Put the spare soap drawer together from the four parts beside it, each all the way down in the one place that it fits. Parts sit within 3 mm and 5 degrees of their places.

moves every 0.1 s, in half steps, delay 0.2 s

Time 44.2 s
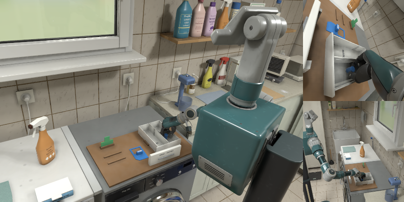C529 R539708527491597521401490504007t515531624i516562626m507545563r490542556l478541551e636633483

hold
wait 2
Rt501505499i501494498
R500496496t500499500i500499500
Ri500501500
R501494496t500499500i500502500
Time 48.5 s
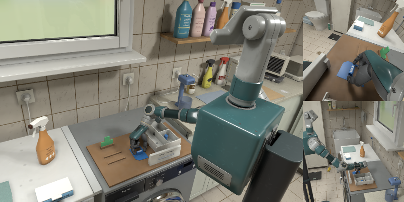C529 R501712493517593466413498452028t515517624i515577625m507544574r490540566l478539559e582646485

Ri500496500
Rt500504500i500496500
Rt500504500i500496500
Rt500504500i500496500
Rt500501500i500496500
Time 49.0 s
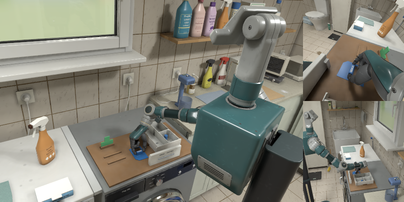C529 R501712493517593466413498452020t515523624i515572625m507544574r490540566l478539559e582646485

Rt500503499i500497499
Rt501507498i501493498m500500498r500500498l500500498
Rt501512497i501490498m500500497r500500497l501500497
Rm500500497r500500497
Rm500500497r500500497l501501498
Ri502490498m500500497r500500497l501501498
Rm500500497l500500498
Rm500500497r500500497l500500498
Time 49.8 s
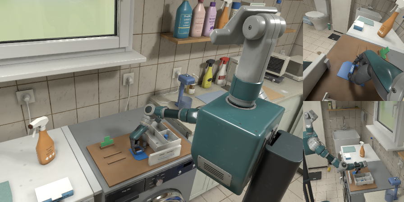C529 R501712493517593466413498452016t515526624i515570625m507544571r490540563l479540556e582646485

R501498498
R501488498m500500497r500501497l500501498
R501478498
R501474498503504499500m500500497r500501498l500501498
R501476498500512500500
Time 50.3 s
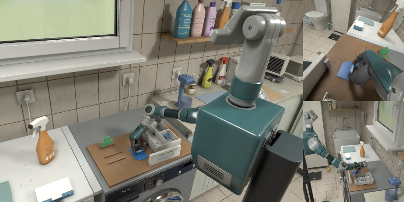C529 R501712493517593466413498452016t515526624i516570625m507544567r490540559l479540553e582646485

R503474499500526500500
R504472500500540500500m500501499r500501499
R508466501499550502500e577496506
R510462502499556502500
R514462503499558502500
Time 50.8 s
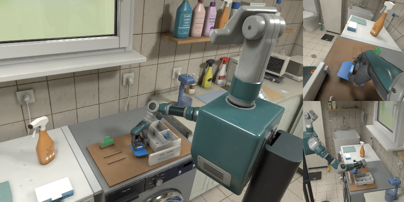C529 R501705493512593465407499464016t515526624i516570625m507544563r490541557l478541551e591646487

R515464506499558502500
R518466509501558503500
R522468510501558503500
R527476513499558502500
R530484516499558502500
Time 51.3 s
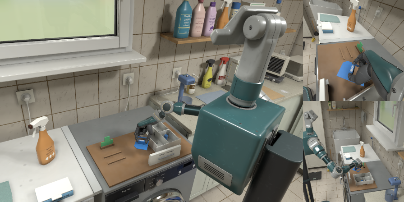C529 R505695495489592463402497521017t515526624i516570625m507545563r490542556l478541551e613642487

R534492517499558502500
R533496519502558501500e539526459
R532500517502558501500t502510498r499501500
R532500517502558501500
R532500517502560501500
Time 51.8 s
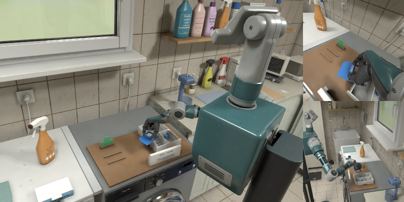C529 R513691501470592474427496568017t515526624i516570625m507545563r490542556l478541551e627643481

R531500518502560501500
R532502517502558501500
R532502517502558501500
R530502516502560501500
R530500518503560499500
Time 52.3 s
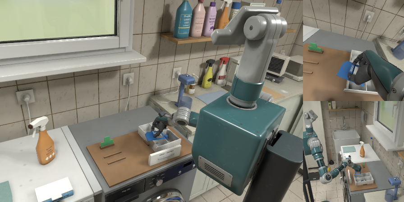C529 R520690507460591491467495594017t516526624i516570625m507545563r490543556l478541551e629655466

R530502516503558499500e459536461
R530502518503558499500e455530468
R528502517503558499500e447528471
R528500517503560499500e441526475
R528502517503560499500e437522480
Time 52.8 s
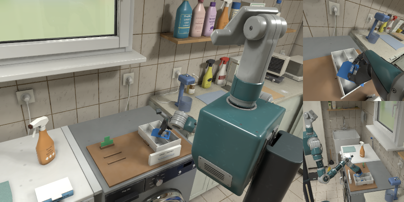C529 R530691514462591517526493596017t516526624i516570625m507545563r490543556l478541551e619665453

R526504516501558498500e437516485
R525508514501554498500e437512491
R521510512501548498500e444508496
R516510508501536498500
R510510506500524500500
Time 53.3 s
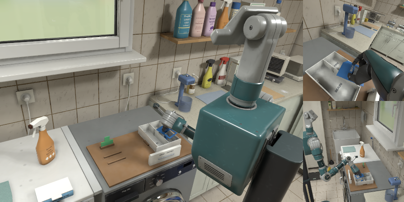C529 R538691520476590535572492569017t516526624i516570625m507545563r489543556l478541551e604671448

R507516503
R506520502
R503514499501500498500
hold
hold
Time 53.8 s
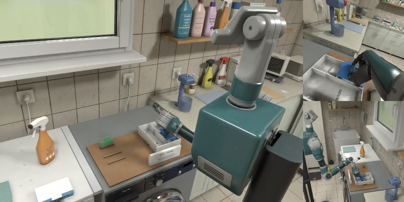C529 R542696523483591539584492554017t516526624i516570625m507545563r489543556l478541551e598671447

hold
hold
R501502498503500503500
R503506499507502505500
R503508497
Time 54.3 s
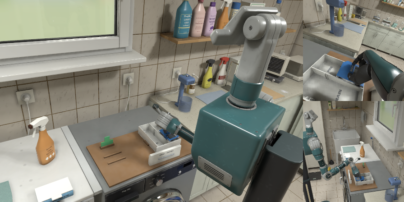C529 R541696523484591539584492554017t516526624i516570625m507545563r489543556l478541551e598671447

R500508494
R499506491
R498504489
R499504491497500501500
R500504496495500502500
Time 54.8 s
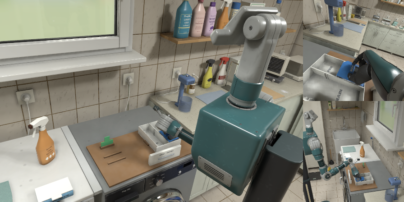C529 R542699522482589542584492553017t516526624i516570625m507545563r489543556l478541551e599672446

R500506500492500503500
R500510500490500503500t500508498i500489497
R500510500490500503500
R502508501492500503500
R502508501494500504500
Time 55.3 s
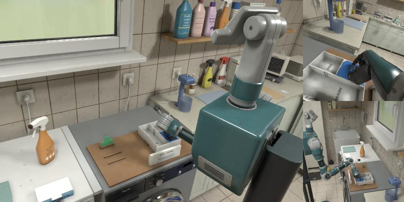C529 R542701522480591536584497554017t516526624i515570625m507545563r489543556l478541551e598672445

R503506499495500502500
R501502498
hold
hold
Rt501508499i502492499
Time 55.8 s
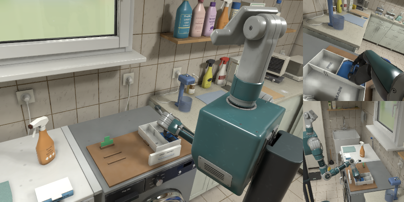C529 R542703523478592532584501554017t515525624i514570625m507545563r489543556l478541551e598672446

Rt500503500i500497500
R501496498t500499500i500501500
R501494498
R501488498t500498500i500502500
R499482497t500498500i500502500
R499472497e501496513
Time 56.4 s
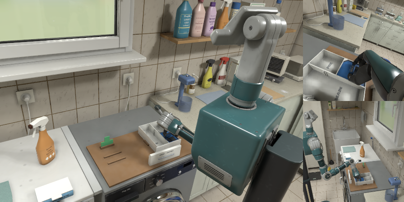C529 R542702523478592532584501554019t515524624i515571625m507545563r489543556l478541551e598672446

R499466497t500497500m500499503r500499502l500499501
R501470498m500499506r501497504l500499503
R501478496m500500506r500498506l501497504
R501488496t500499500i500501500m500500506r500499503l501499505
Rm500500505r500500502
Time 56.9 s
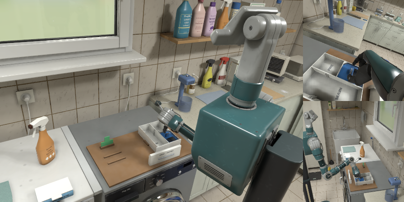C529 R542695523478592532584501554023t515521624i515573625m507544566r490541558l478540552e598671448

Rm500499504r500500502l500501503
Rr500499503l500500502
Rr500500502
Rt500496501i501505502m499500505
Rt500487502i500515502m498505523r500501501
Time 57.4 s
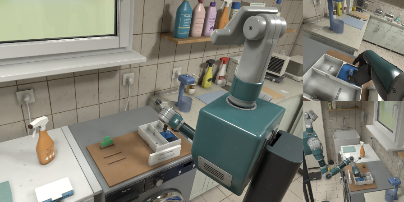C529 R542694523478592532584501554024t515520624i515574625m507543573r490540563l478539558e598671448

Rt500476501i503522501m497528544
Rt501474498i506523498m500552543r500500501l501500501
Rt501481497i504515497m501552525r500500501
Ri506507498m502536506
Rm501517500
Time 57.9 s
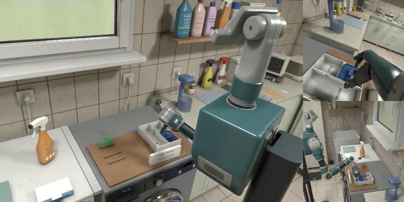C529 R542694523478592532584501554072t515497625i518598626m505569619r490540565l479539559e598671448

hold
hold
hold
R493490495t499510501i500492501m500494500
R487482495t499515501i500486501m500489500
R477482493497492497500t500515501i500486500m500488500
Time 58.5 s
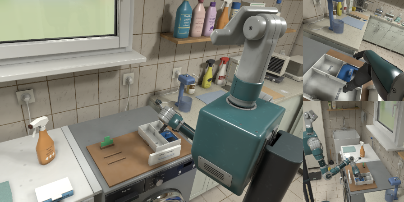C529 R542694523478592532584501554096t515488623i524605624m506606625r490540566l479539560e598671448

R467484492493484495500t500513500i500489500m500488500
R451484488490474492500t500513500i500488500m500488500
R434486483488464487500t500514500i500487500m500488500
R420490480486456482500t500512500i500488500m500488500e462482537
R412492479484452481500t500510500i500488500m500488500
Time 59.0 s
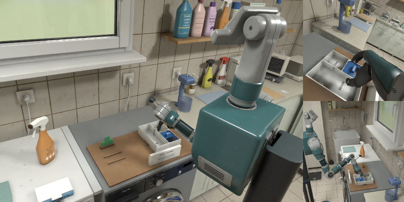C529 R532690521479595524575500566058t515511624i524583625m506587625r490540566l479539560e593670451

R409492480486450480500t500509500i500495500m500488500
R408494478489450479500t500502500i500495500m500493500
R408496478492450477500t500503500i500497500m500495500
R406498477493450478500m500499500
R406498477496450477500t501507498i499496499m500497499r500500498l500500498
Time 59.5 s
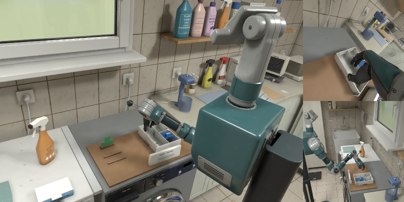C529 R508688515492600505538499592031t515524624i524569625m506570625r490540566l479539560e580665460

R407500475498452478500t500501500i500499500m500499500r500499500l499500500
R407500475500452477500t500504499i500498499m500497499r500500499l500500499e437464514
R407500473502450477500t500498501i500501501m500500501r500500501l500500501e437462512
R409502476506450479500
R409504474508450479500
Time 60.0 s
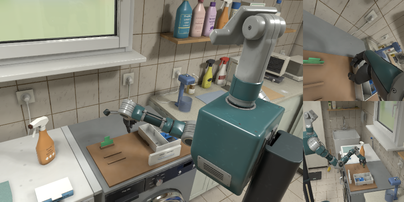C529 R483688509513599504492497600023t515529624i524566625m506567625r490540565l478539559e562657465

R416506474507454481500t500499500
R426508476508460484500
R443510480509470488500
R461512485507478494500e469476497
R474514490503488499500e480478501
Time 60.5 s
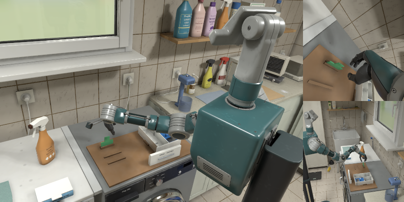C529 R461690504527594520451496587026t515526624i523567626m506568626r490540566l478539560e546647463

R484514496500496500500e481482499
R493510495
hold
R501498496
hold
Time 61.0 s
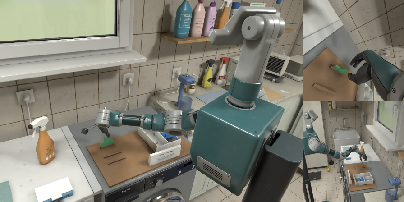C529 R456693502528593523445495583026t515526624i523567626m506568626r490540566l478539560e540642462

hold
hold
hold
R501500498
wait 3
R501506498502500501500t500505500i500495499m500494499
R501514498e497494503
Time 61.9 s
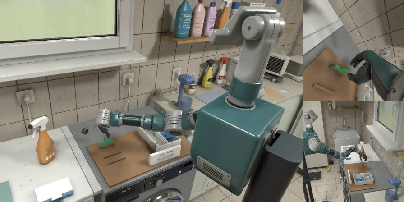C529 R456694502527593523445495583026t515526624i523567626m506568626r490540566l478539560e540642462

R503526499m500496500e496490505
R503530499t500503500i500498500m500499500e494488504
R503528497t500501500i500499500e494492500
R501518498501500503500t500502499m500498499e494494500
Rt499500500m501500500
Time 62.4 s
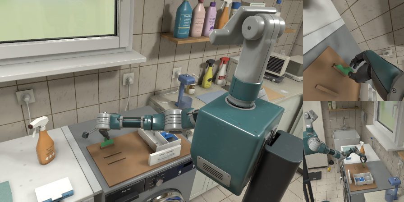C529 R456700502527593524445495583015t515532624i523562625m506562625r490540566l478539560e540641463

hold
Rt500499501m500501501
R501500496
hold
hold
Rt500506500i500496501m500494500
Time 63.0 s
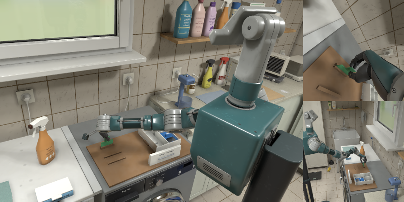C529 R456701503526593524445494583015t515532625i523561625m506562625r490540566l478539560e540641463

hold
Rt500506500i500495500m500494500
Rt500506499i500493499m500494499
Rt500506500i500493500m500494500
Rt500502499i500499499m500499499
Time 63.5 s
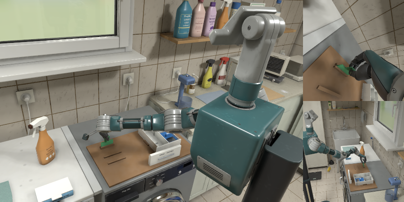C529 R456702503526593524445494583004t515538625i524557626m506556626r490540566l478539560e540641463

Rt501507497i499498498m500498498r500500499l501500499
Rt501512495i499497497m500496497r500500497l501500497
Rt501512495i499495498m499495497
Rt501511496m499494497r500500497l501500497
Rr500500497l501500498
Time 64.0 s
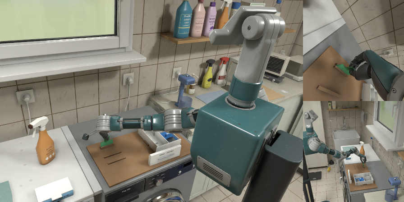C529 R456702503526593524445494583000t515540624i524555625m507555625r490540564l479539558e540641463

Rl500500498
Rr500500497l500500498
R501494498
R501486498r500501497l500501498
R501480498e498488512
R501478498e498484516
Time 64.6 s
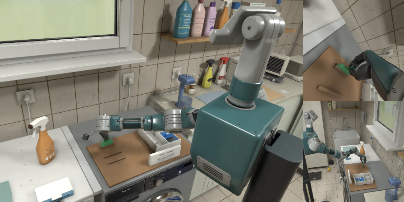C529 R456702502526593524445494583000t515540624i524554625m506555625r490540560l479539554e540641463

R504468500r500501499l500501499e505486521
R510454502e510492523
R525442507497500501500
R549440519r499501499l500501499
R571446532497500501500
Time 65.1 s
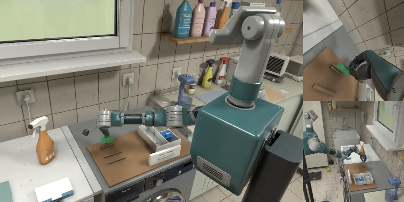C529 R457694503526593524445494583000t515540624i524554625m506555625r490541557l478541552e542639468

R588460538497498503500
R598476542
R599486544497500503500
R599492544
R599498544497500501500
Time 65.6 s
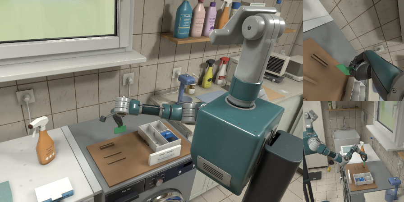C529 R473682511524594523444494583000t515540624i524554625m506554625r490542556l478542551e563642482

R599502544497500501500
R598504542497500503500
R590508539497498503500
R575512533
R553516523
